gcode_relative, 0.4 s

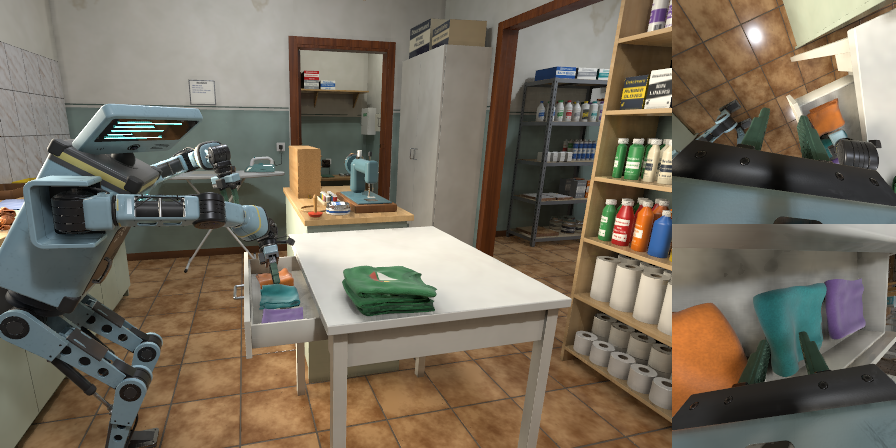R 605 -82 753, 13 -58 -80, -1 -81 59, 42. L 459 242 981, 18 0 -98, 79 -60 15, 40. Base. Camera 501 -1366 1291, 24 94 -25, 97 -24 1

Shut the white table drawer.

T1 G91 G1 X0.8 Y21.9 Z12.6 A0.5 B-0.1 C0.5 S41.6
